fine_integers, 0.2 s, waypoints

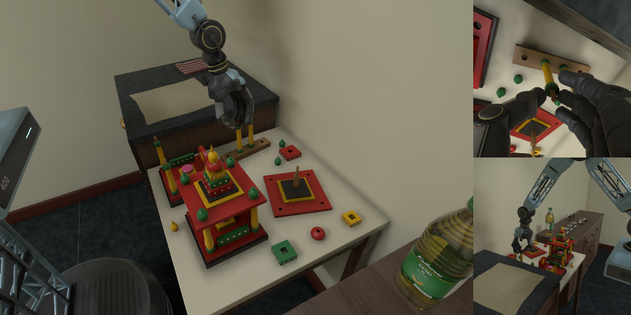R 743 129 916, 21 -7 -98, 88 45 16, 15, tips 0 -20 176, 30 17 178, 0 18 178, -30 17 178. Base. Camera 504 -579 1364, 24 74 -63, 93 -36 -7
74327,12918,91573,15390,24870,813,1492,0,-2037,17605,3034,1682,17838,0,1785,17814,-3034,1654,17828,0,0,0

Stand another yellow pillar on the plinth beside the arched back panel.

74312,12956,91592,15381,24866,833,559,0,-1590,17623,3034,1082,17838,0,1285,17814,-3034,1217,17852,12,0,0
